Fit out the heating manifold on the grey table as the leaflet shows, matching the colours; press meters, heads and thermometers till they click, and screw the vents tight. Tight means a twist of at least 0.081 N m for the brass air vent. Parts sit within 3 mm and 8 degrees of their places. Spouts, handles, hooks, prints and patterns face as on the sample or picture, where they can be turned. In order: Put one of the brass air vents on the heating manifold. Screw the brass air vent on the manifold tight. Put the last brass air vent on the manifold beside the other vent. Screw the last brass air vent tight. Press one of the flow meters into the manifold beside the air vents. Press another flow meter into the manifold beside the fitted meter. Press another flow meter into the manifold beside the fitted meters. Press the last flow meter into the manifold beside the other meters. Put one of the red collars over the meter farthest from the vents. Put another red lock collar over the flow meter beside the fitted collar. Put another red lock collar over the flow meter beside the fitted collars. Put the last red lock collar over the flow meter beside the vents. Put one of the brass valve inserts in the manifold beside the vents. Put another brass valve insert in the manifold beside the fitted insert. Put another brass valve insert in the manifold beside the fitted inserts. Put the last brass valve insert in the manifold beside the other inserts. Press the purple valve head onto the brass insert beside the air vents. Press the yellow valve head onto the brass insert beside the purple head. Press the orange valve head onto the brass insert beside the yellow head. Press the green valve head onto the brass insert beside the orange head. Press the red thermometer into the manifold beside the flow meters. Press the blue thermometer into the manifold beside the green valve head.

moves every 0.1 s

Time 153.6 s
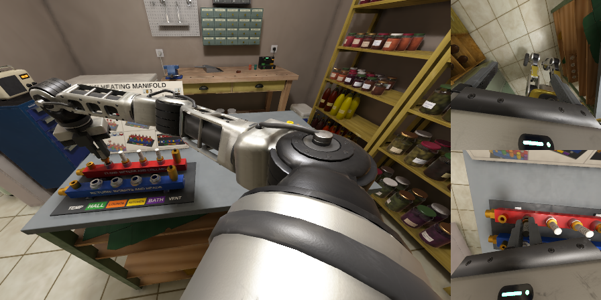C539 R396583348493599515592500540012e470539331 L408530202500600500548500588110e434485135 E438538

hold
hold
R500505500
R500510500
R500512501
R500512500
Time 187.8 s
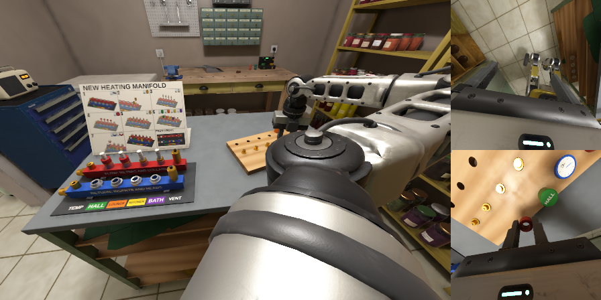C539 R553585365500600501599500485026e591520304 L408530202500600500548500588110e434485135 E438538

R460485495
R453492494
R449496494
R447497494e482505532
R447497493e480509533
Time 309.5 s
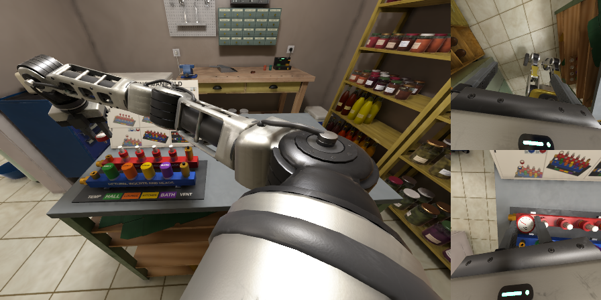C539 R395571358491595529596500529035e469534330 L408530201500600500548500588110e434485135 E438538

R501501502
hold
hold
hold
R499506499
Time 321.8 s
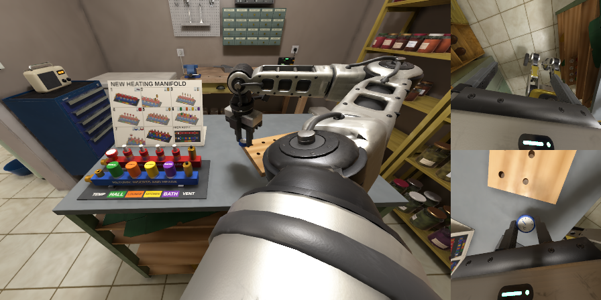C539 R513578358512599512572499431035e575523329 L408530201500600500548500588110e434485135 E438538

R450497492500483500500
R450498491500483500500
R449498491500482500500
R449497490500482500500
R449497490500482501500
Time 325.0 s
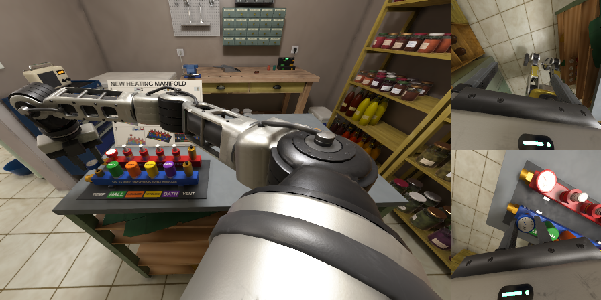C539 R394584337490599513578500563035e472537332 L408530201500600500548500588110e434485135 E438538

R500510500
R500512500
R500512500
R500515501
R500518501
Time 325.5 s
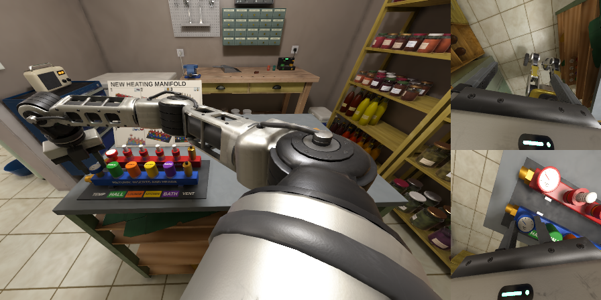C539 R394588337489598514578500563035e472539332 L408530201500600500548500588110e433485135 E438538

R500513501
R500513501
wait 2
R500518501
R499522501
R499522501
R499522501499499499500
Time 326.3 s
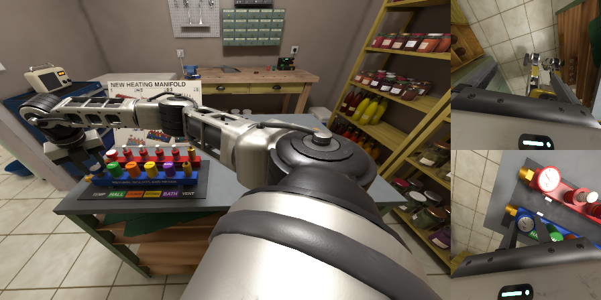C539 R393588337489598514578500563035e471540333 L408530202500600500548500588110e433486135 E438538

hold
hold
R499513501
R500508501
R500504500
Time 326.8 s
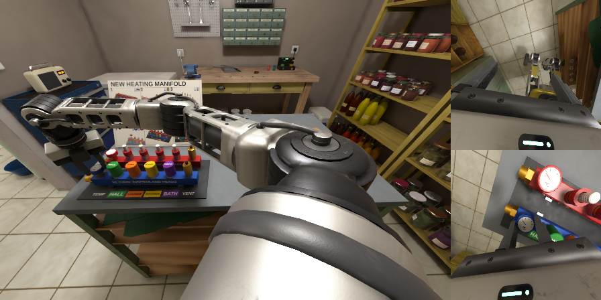C539 R394589337489598514578500563035e472540333 L408530201500600500548500588110e434485135 E438538

R500500500
R500499499
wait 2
R500499500
R500500500499500500513
hold
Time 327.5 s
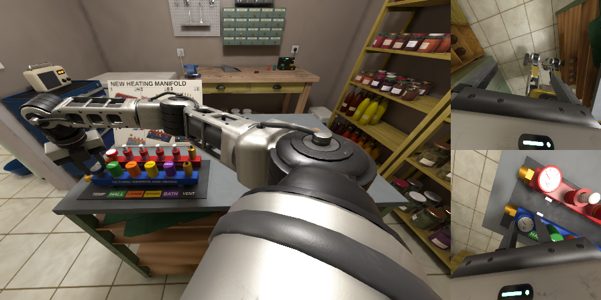C539 R394589337489598513578500563046e472540332 L408530201500600500548500588110e434485135 E438538

hold
hold
R500499500
R500492500
R501483499
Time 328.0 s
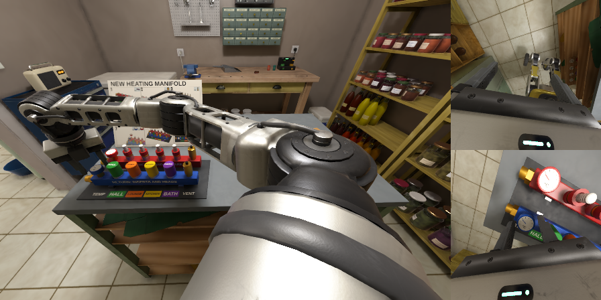C539 R394588337489599513578500563048e472539332 L408530201500600500548500588110e434485135 E438538

R504471497500502500500
R508462495501504500500
R514457491501506500500
R520456487501508500532
R523455486501509501500
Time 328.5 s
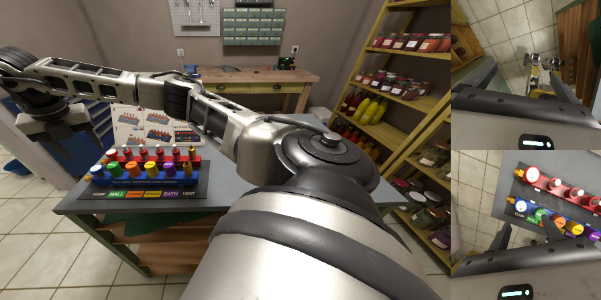C539 R400567333490598515583500556063e475530335 L408530201500600500548500588110e434485135 E438538

R524456485501510501500e512472507
R522461486500509500500e511465504
R519468488500508499500e510468501
R513478491500505500500e507478500
R507487495500503500500e505487500
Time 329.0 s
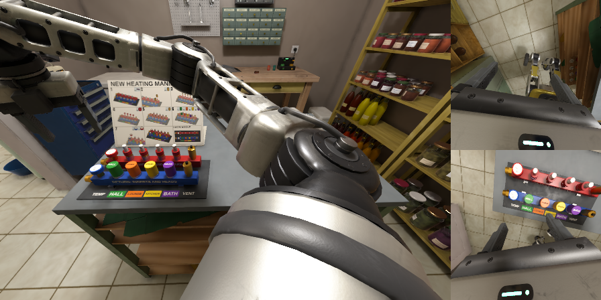C539 R411547326491598518590500543080e481516337 L408530201500600500548500588110e434485135 E438538

R503494499
R501499500
hold
hold
R500500500
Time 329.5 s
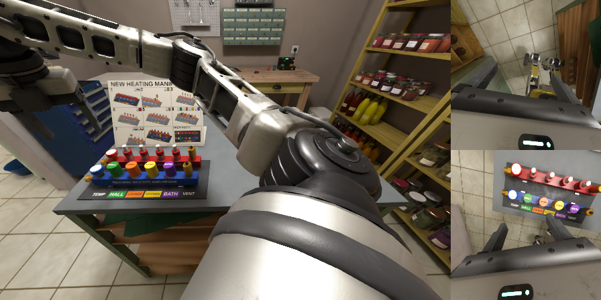C539 R412547325492598518591500542080e482515337 L408530201500600500548500588110e434485135 E438538

hold
hold
hold
hold
hold
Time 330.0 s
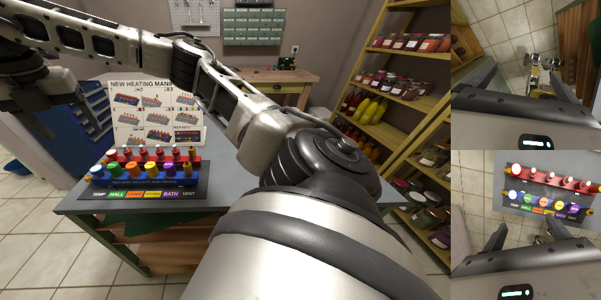C539 R412547325492598518591500542080e482515337 L408530201500600500548500588110e434485135 E438538

done
